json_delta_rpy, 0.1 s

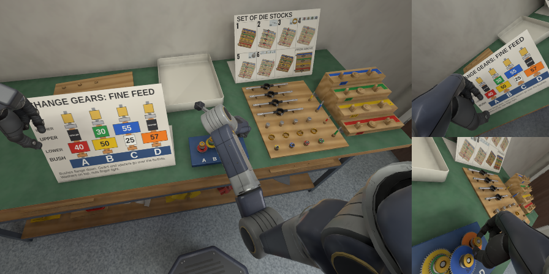R 511 -226 57, -1 -1 -100, 51 -86 1, 10, tips 13 29 123, 16 63 125, 7 45 63, -10 43 56, -22 42 50. L 423 259 347, 0 0 -100, -100 0 0, 14, tips 15 -27 124, 15 -67 126, 7 -44 74, -10 -40 66, -21 -39 59. Base. Head -14 54. Camera 104 -16 682, 56 -14 -81, -25 -97 0

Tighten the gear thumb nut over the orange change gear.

{"right": {"position": {"x": 0.8, "y": 1.0, "z": 0.3}, "rotation": {"roll": 0.2, "pitch": -0.1, "yaw": 4.2}, "grip": 0.11, "middle": {"middle_x": 0.1, "middle_y": 0.0, "middle_z": 1.7}}, "left": {"position": {"x": -0.2, "y": 0.3, "z": 0.0}}}
